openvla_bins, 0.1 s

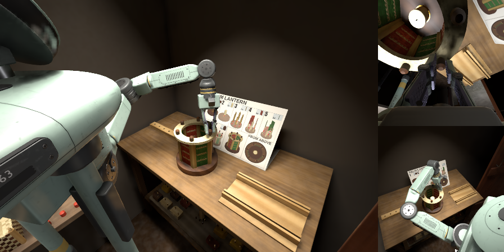R 91 11 743, 8 96 28, 100 -9 2, 17. Base. Camera 631, -7 -85 -52

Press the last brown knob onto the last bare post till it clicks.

128 131 130 128 128 128 0 128 128 128
